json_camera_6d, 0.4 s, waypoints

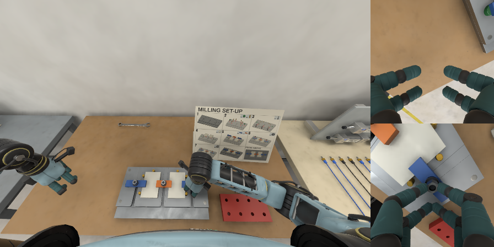R 44 271 536, 0 65 76, 66 -58 49, 11, tips 19 -13 130, 19 14 131, -19 5 128, -19 -6 128. L -449 217 480, -1 64 77, 82 44 -37, 29, tips 19 23 109, 19 -23 109, -19 -23 109, -19 23 109. Base. Head 0 50. Camera 669, 0 -65 -76
{"right": {"position": [0.044, 0.271, 0.536], "rotation": [-0.755, -0.502, 0.422, 0.655, -0.576, 0.488], "gripper": 0.011, "thumb": [0.019, -0.013, 0.130], "index": [0.019, 0.014, 0.131], "middle": [-0.019, 0.005, 0.128], "ring": [-0.019, -0.006, 0.128]}, "left": {"position": [-0.449, 0.217, 0.480], "rotation": [0.575, -0.624, 0.529, 0.818, 0.444, -0.366], "gripper": 0.029, "thumb": [0.019, 0.023, 0.109], "index": [0.019, -0.023, 0.109], "middle": [-0.019, -0.023, 0.109], "ring": [-0.019, 0.023, 0.109]}, "base": [0.000, 0.000, 0.000], "head": [-0.001, 0.868]}

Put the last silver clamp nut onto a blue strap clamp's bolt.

{"right": {"position": [0.044, 0.271, 0.536], "rotation": [-0.757, -0.501, 0.421, 0.654, -0.578, 0.489], "gripper": 0.021, "thumb": [0.019, -0.018, 0.130], "index": [0.019, 0.019, 0.131], "middle": [-0.019, 0.010, 0.128], "ring": [-0.019, -0.011, 0.128]}, "left": {"position": [-0.450, 0.218, 0.480], "rotation": [0.575, -0.624, 0.529, 0.818, 0.445, -0.365], "gripper": 0.030, "thumb": [0.019, 0.023, 0.109], "index": [0.019, -0.023, 0.109], "middle": [-0.019, -0.023, 0.109], "ring": [-0.019, 0.024, 0.108]}, "base": [0.000, 0.000, -0.001], "head": [0.000, 0.868]}
